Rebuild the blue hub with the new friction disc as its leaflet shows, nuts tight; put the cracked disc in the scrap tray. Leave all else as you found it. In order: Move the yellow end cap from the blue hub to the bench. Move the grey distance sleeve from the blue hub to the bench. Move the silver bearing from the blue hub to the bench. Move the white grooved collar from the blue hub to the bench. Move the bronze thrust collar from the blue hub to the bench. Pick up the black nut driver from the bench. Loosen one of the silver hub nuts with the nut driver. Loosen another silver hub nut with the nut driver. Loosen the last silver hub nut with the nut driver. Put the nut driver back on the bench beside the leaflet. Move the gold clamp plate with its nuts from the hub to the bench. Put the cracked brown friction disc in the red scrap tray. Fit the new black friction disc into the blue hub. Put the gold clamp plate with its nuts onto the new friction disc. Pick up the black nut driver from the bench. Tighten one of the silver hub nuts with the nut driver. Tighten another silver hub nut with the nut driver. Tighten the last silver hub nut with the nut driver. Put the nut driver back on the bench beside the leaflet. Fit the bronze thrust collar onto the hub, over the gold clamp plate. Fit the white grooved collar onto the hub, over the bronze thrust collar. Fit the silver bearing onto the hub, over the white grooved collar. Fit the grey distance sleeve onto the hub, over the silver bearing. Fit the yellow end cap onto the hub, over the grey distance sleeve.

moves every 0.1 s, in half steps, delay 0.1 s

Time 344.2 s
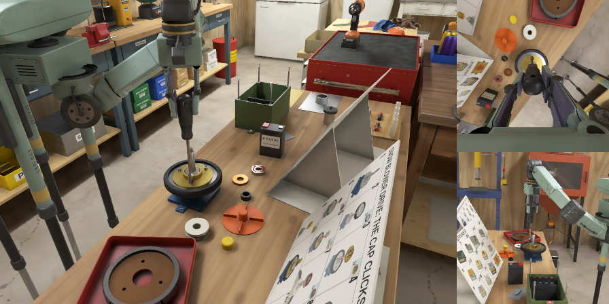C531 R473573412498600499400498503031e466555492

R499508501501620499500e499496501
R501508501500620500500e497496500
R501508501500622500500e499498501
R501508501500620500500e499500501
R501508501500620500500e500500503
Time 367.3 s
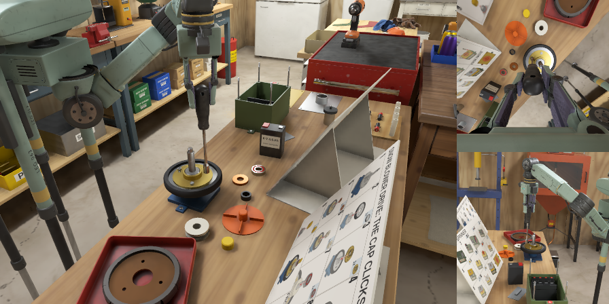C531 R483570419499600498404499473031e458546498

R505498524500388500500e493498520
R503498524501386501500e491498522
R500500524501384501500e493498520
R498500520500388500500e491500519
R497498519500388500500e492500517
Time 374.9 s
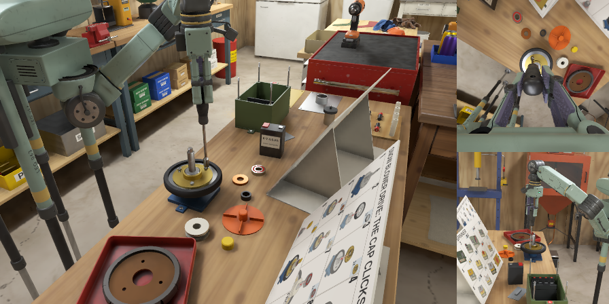C531 R482572429502600499513499401031e454546508

R499498501500384500500e504500496
R499500501501384501500e503500494
R499500501501382501500e503500494
R497500500501390499500e503500494
R499508499501430499500
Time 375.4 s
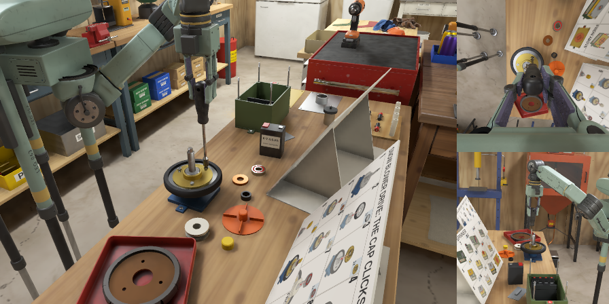C531 R481572429502600502597499476031e454546507

R499514499500474500500
R500510500
hold
hold
R500498497e506506497
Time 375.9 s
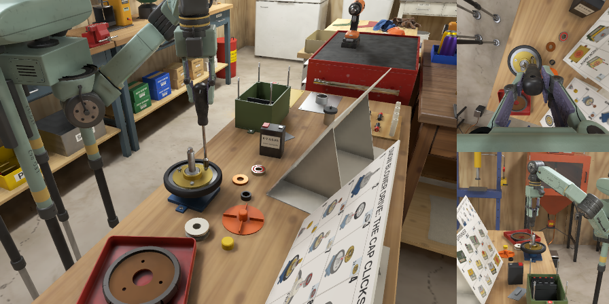C531 R481573429502600502600498497031e454546507

R500490497
R500488497
hold
hold
hold
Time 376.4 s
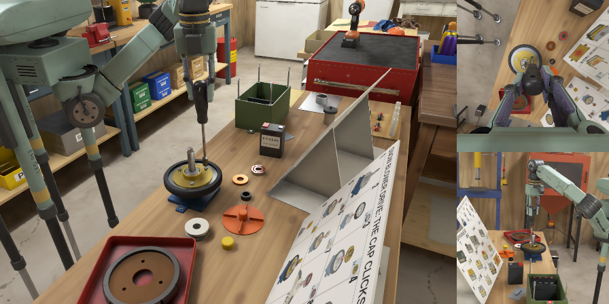C531 R481571428502600502600499497031e455546506

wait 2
R500504503499498501500
R502510504
R502512504497498500500
R501510501
R500508500
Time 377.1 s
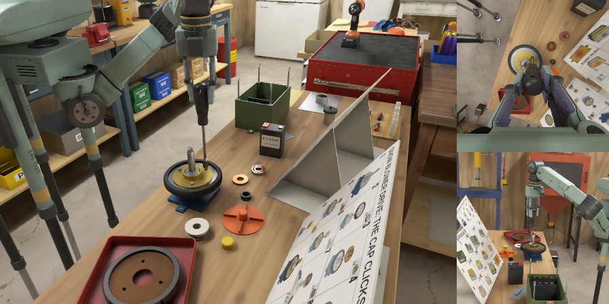C531 R481573429501600501600499498031e455547508

hold
R501508499
hold
R501508499500508500500
R503508497500550500500
R504508498499594501500e538548494
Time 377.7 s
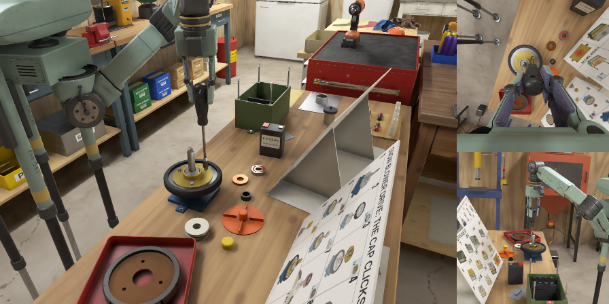C531 R481573429501600501600499491031e455547508

R504508498499614501500e539552492
R504508498499618501500e524532495
R503508497500620500500e510516498
R501508496499620501500e504510501
R501508496499618501500e503506500
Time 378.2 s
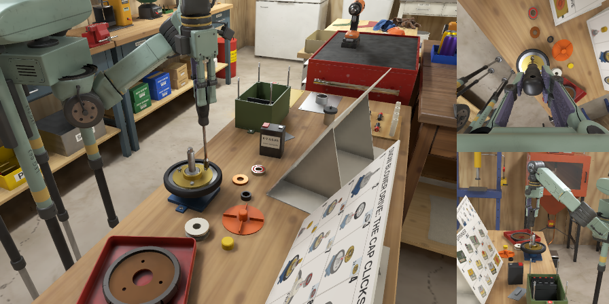C531 R482573429502600499541499409031e461555506

R501508496500620500500e503506500
R500508497500618500500e503506500
R500508497500618503500e503504500
R500508497500618503500e503502500
R497508497501618501500e503504500
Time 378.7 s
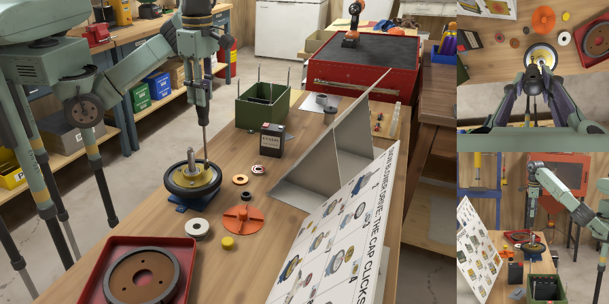C531 R482573428500600499436499423031e461555505

R497508497501620501500e501502499
R499508499501622501500e500500500
R499508501500620503500e499500501
R499508501501620501500e499500501
R499508501501618501500e500500500
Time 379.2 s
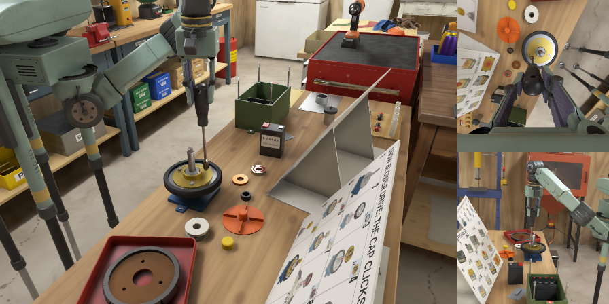C531 R481573428499600499403500523031e461555505

R499508501501620501500e499500501
R499508501501620501500e499498501
R500508503501620501500e499500501
R500508503501618501500e499500501
R502508504500620500500e499502504
